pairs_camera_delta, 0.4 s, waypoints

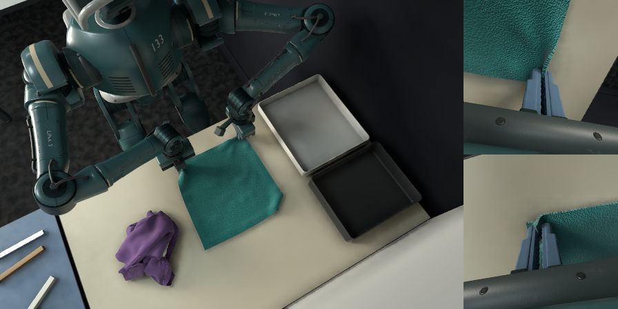R -169 39 1107, 3 40 91, 88 -44 17, 6. L 29 -67 1145, 2 40 92, -47 -80 36, 3. Base. Camera 1807, -2 -40 -92

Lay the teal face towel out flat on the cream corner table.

R: position x=-20 y=-22 z=+10 rotation rx=+0.3 ry=-0.1 rz=+0.6 grip=+1 | L: position x=-19 y=-21 z=+11 rotation rx=+0.1 ry=-0.1 rz=+0.1 grip=-2 | base forward=+0 left=+0 turn_left=+0.0
